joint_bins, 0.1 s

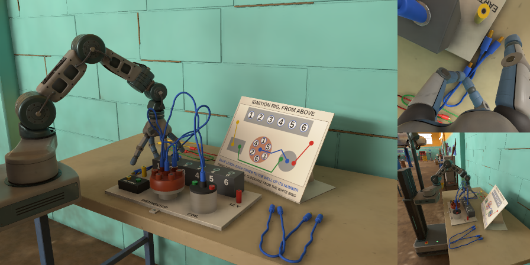R joints -56 73 38 95 0 48 -98, 555 8 32, -1 0 -100, 17 99 0, 0, tips 0 -9 156, 112 0 147, 0 8 155, -114 0 146. Torso joints 576. Base. Camera -398 -1076 529, 71 65 -27, 67 -74 -2

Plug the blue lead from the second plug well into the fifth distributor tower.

128 128 128 128 128 128 128 0 128 130 128 134 128 124 128 125 128 122 128 123 128 128 128 128
